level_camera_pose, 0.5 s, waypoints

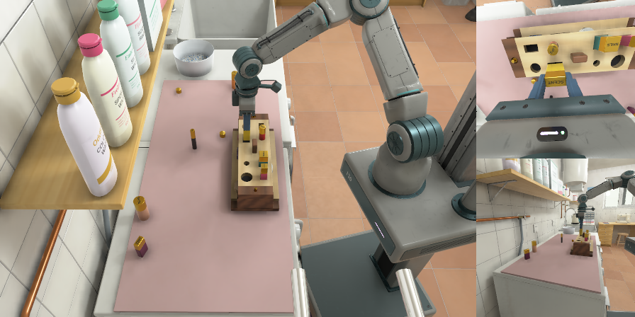R 20 865 927, 0 100 0, 0 0 -100, 39. Base. Camera 1038, -1 75 66, 100 1 0
R505716482500600500500500400039 B500500500

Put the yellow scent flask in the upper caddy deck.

R505718482500600500500500400031
